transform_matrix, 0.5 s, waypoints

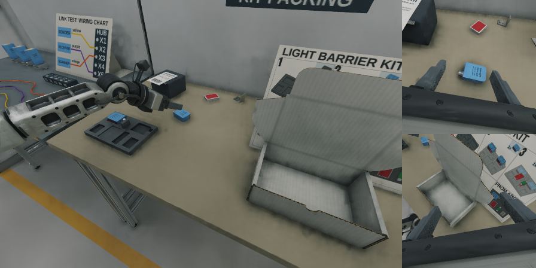R 318 -330 271, 66 34 -67, 61 -76 21, 110. L 621 214 75, 70 -42 -57, -51 -86 0, 82. Base. Head 10 42. Camera 122 15 396, 73 13 -67, 17 -98 0
right matrix: 0.435 0.614 0.659 0.318 0.552 -0.760 0.343 -0.330 0.711 0.215 -0.669 0.271; gripper: 0.110
left matrix: 0.490 -0.514 0.704 0.621 -0.293 -0.858 -0.422 0.214 0.821 0.000 -0.571 0.075; gripper: 0.082
base: 0.000 0.000 0.000
head: 0.174 0.733

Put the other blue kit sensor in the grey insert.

right matrix: 0.435 0.614 0.659 0.318 0.552 -0.760 0.344 -0.330 0.712 0.214 -0.669 0.271
left matrix: 0.487 -0.521 0.701 0.630 -0.298 -0.854 -0.427 0.186 0.821 -0.001 -0.571 0.073
